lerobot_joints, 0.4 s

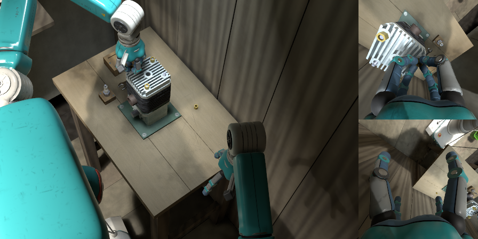R joints 88 46 -50 95 97 -112 -21, 454 -160 318, 0 0 -100, -1 100 0, 126, tips 0 -73 123, 72 0 123, 0 72 123, -72 0 123. L joints 107 83 -99 121 -72 77 -120, 391 309 237, 1 -1 -100, -99 -10 -1, 10, tips 0 13 121, 10 0 120, 0 -11 122, -13 0 122. Torso joints 427. Base. Camera 94 -497 1399, 26 43 -86, 89 -45 4
{"right_j1.pos": 87.8, "right_j2.pos": 45.7, "right_j3.pos": -50.0, "right_j4.pos": 95.2, "right_j5.pos": 97.4, "right_j6.pos": -112.4, "right_j7.pos": -20.6, "right_grip.pos": 100, "right_thumb_x.pos": 0.0, "right_thumb_y.pos": -72.6, "right_thumb_z.pos": 123.2, "right_index_x.pos": 72.4, "right_index_y.pos": 0.0, "right_index_z.pos": 123.3, "right_middle_x.pos": 0.0, "right_middle_y.pos": 72.4, "right_middle_z.pos": 123.3, "right_ring_x.pos": -72.4, "right_ring_y.pos": 0.0, "right_ring_z.pos": 123.3, "left_j1.pos": 107.4, "left_j2.pos": 82.9, "left_j3.pos": -98.9, "left_j4.pos": 120.5, "left_j5.pos": -71.9, "left_j6.pos": 76.9, "left_j7.pos": -120.2, "left_grip.pos": 8, "left_thumb_x.pos": 0.0, "left_thumb_y.pos": 13.0, "left_thumb_z.pos": 121.1, "left_index_x.pos": 9.7, "left_index_y.pos": 0.0, "left_index_z.pos": 120.3, "left_middle_x.pos": 0.0, "left_middle_y.pos": -10.6, "left_middle_z.pos": 121.5, "left_ring_x.pos": -12.9, "left_ring_y.pos": 0.0, "left_ring_z.pos": 122.2, "t1.pos": 426.7, "forward.pos": 0.0, "left.pos": 0.0, "turn_left.pos": 0.0}

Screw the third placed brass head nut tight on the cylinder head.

{"right_j1.pos": 87.8, "right_j2.pos": 45.7, "right_j3.pos": -50.0, "right_j4.pos": 95.1, "right_j5.pos": 97.4, "right_j6.pos": -112.4, "right_j7.pos": -20.6, "right_grip.pos": 100, "right_thumb_x.pos": 0.0, "right_thumb_y.pos": -72.5, "right_thumb_z.pos": 123.2, "right_index_x.pos": 72.3, "right_index_y.pos": 0.0, "right_index_z.pos": 123.3, "right_middle_x.pos": 0.0, "right_middle_y.pos": 72.3, "right_middle_z.pos": 123.3, "right_ring_x.pos": -72.3, "right_ring_y.pos": 0.0, "right_ring_z.pos": 123.3, "left_j1.pos": 109.4, "left_j2.pos": 82.9, "left_j3.pos": -101.6, "left_j4.pos": 120.8, "left_j5.pos": -71.2, "left_j6.pos": 76.0, "left_j7.pos": -91.1, "left_grip.pos": 8, "left_thumb_x.pos": 0.0, "left_thumb_y.pos": 12.7, "left_thumb_z.pos": 120.7, "left_index_x.pos": 10.3, "left_index_y.pos": 0.0, "left_index_z.pos": 119.9, "left_middle_x.pos": 0.0, "left_middle_y.pos": -10.8, "left_middle_z.pos": 120.9, "left_ring_x.pos": -12.2, "left_ring_y.pos": 0.0, "left_ring_z.pos": 121.2, "t1.pos": 426.6, "forward.pos": 0.0, "left.pos": 0.0, "turn_left.pos": 0.0}
